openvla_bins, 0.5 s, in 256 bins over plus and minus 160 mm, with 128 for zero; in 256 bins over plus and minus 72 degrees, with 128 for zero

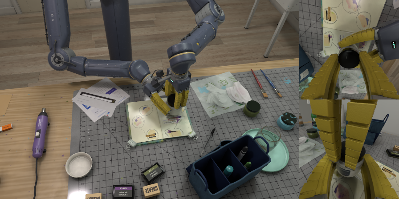R 110 30 1025, 70 69 -20, -69 57 -45, 68. L 106 0 991, -1 62 78, -44 -71 56, 56. Camera 891, 1 -62 -79

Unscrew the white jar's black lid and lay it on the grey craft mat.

127 129 128 127 146 152 125 128 128 127 129 66 50 104
